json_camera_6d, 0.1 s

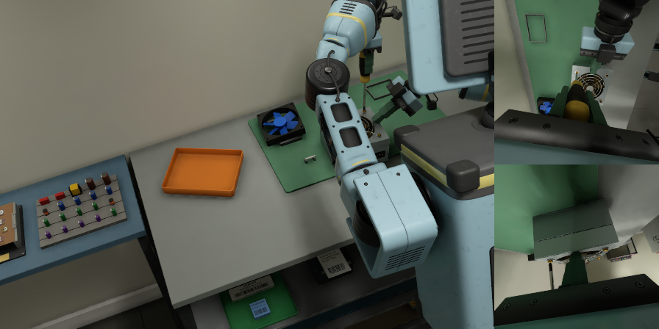R 375 -133 1634, -70 62 36, 24 68 -70, 0. L 328 -274 1561, 13 69 71, 12 70 -70, 31. Base. Camera 1235, -13 -69 -71
{"right": {"position": [0.375, -0.133, 1.634], "rotation": [0.676, 0.400, 0.619, 0.235, 0.679, -0.696], "gripper": 0.000}, "left": {"position": [0.328, -0.274, 1.561], "rotation": [0.984, -0.177, -0.009, 0.120, 0.704, -0.700], "gripper": 0.031}, "base": [0.000, 0.000, 0.000]}

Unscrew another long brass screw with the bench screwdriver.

{"right": {"position": [0.377, -0.127, 1.640], "rotation": [0.688, 0.393, 0.610, 0.235, 0.674, -0.700], "gripper": 0.000}, "left": {"position": [0.328, -0.272, 1.561], "rotation": [0.914, 0.187, -0.359, -0.380, 0.701, -0.604], "gripper": 0.000}, "base": [0.000, 0.000, 0.000]}
